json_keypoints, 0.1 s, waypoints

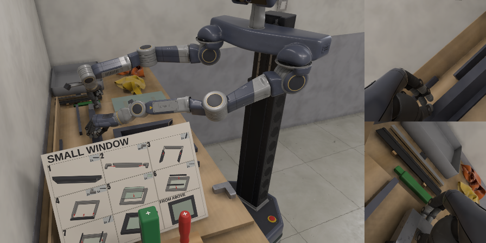R 505 -599 39, -16 9 -98, -37 -93 -3, 18, tips 15 29 124, 23 62 125, 6 62 125, -10 43 56, -22 42 51. L 665 -307 63, 40 -31 -87, -68 54 -50, 1, tips 15 -40 124, 24 -57 125, 6 -57 125, -10 -41 66, -21 -39 59. Base. Camera 1077 714 749, -57 -64 -51, -74 67 -1
{"right": {"points": [524.1, -610.1, 157.4, 512.3, -581.5, 40.0, 498.4, -616.4, 38.9], "thumb": [14.8, 29.2, 124.3], "index": [23.3, 62.1, 125.1], "middle": [5.8, 61.6, 125.1], "ring": [-10.0, 43.0, 55.8], "little": [-22.0, 42.1, 50.8]}, "left": {"points": [617.7, -270.5, 167.0, 658.0, -301.7, 57.9, 672.4, -313.1, 68.5], "thumb": [15.0, -40.5, 123.7], "index": [23.6, -56.7, 125.5], "middle": [6.3, -56.7, 125.2], "ring": [-9.6, -40.6, 66.3], "little": [-21.1, -39.5, 59.4]}, "base": [0.0, 0.0, 0.000]}

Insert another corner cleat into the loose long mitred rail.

{"right": {"points": [530.8, -595.0, 155.9, 515.9, -573.5, 38.2, 507.4, -594.8, 37.6], "thumb": [16.4, 55.4, 115.1], "index": [22.2, 49.4, 120.2], "middle": [5.3, 47.9, 119.1], "ring": [-10.2, 43.2, 55.7], "little": [-21.7, 42.1, 50.7]}, "left": {"points": [617.7, -269.4, 161.6, 656.3, -299.1, 51.2, 673.4, -312.5, 63.7], "thumb": [15.1, -36.2, 124.8], "index": [23.7, -56.5, 124.6], "middle": [6.3, -56.3, 124.4], "ring": [-9.7, -40.7, 66.5], "little": [-20.9, -39.5, 59.3]}, "base": [0.2, 0.2, 0.000]}
